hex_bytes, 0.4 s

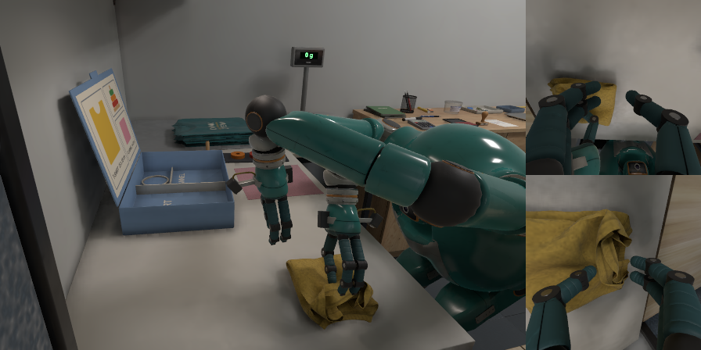R 163 433 498, 0 90 -44, 24 -43 -87, 45, tips 0 -32 145, 12 31 146, -12 30 146. L 39 372 576, 12 99 3, -26 0 97, 33, tips 0 25 145, 12 -25 147, -12 -25 147. Base. Camera 1243, 2 40 92, 100 -4 0

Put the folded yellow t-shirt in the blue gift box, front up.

8087FD7FE8166E3800A438008008008008008008008008007027D995680E7067FFBC1800800800800800800800800800800800800
